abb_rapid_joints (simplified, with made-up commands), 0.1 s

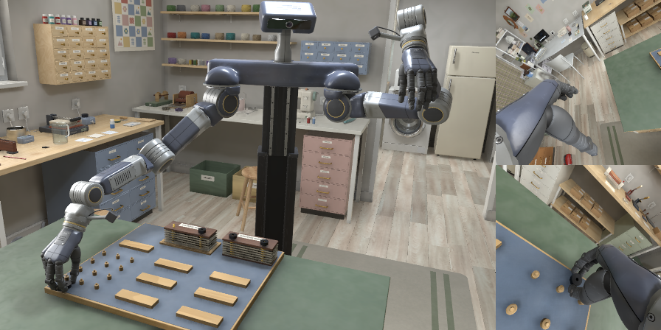R joints 45 60 -46 28 46 -44 -11, 637 -538 855, 0 0 -100, 95 -30 0, 21, tips 15 29 125, 24 64 126, 6 66 126, -10 41 66, -21 39 59. L joints 61 100 -32 91 80 -115 26, 442 324 1332, 0 0 -100, -100 0 0, 96, tips 15 12 123, 21 -106 124, 4 -106 125, -13 -107 122, -28 -104 102. Torso joints 637. Base. Camera 1577 -18 1482, -96 -6 -29, -7 100 3
T_ROB_R: MoveAbsJ [45.5,59.7,-46.0,27.8,46.0,-43.7,-11.4], v10, fine, tool0;
T_ROB_R: g_MoveTo 21.2;
T_ROB_R: Set_thumb [15.3,28.6,124.7];
T_ROB_R: Set_index [24.0,63.9,125.7];
T_ROB_R: Set_middle [5.9,65.7,125.6];
T_ROB_R: Set_ring [-10.0,40.5,65.9];
T_ROB_R: Set_little [-21.2,39.0,59.2];
T_ROB_L: MoveAbsJ [60.5,99.5,-32.3,90.8,80.2,-115.4,26.1], v10, fine, tool0;
T_ROB_L: g_MoveTo 96.0;
T_ROB_L: Set_thumb [15.0,12.0,123.1];
T_ROB_L: Set_index [21.1,-105.7,124.2];
T_ROB_L: Set_middle [4.0,-106.2,125.3];
T_ROB_L: Set_ring [-12.5,-106.9,121.6];
T_ROB_L: Set_little [-28.2,-104.4,102.2];
Set_torso [637.1];
Set_base [0.0,0.0,0.0];

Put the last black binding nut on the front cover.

T_ROB_R: g_MoveTo 3.7;
T_ROB_R: Set_thumb [15.2,31.1,124.2];
T_ROB_R: Set_index [24.0,60.3,125.7];
T_ROB_R: Set_middle [5.8,60.2,125.7];
T_ROB_R: Set_ring [-10.1,40.6,65.9];
T_ROB_R: Set_little [-21.3,39.4,58.8];
Set_base [0.0,0.2,0.0];
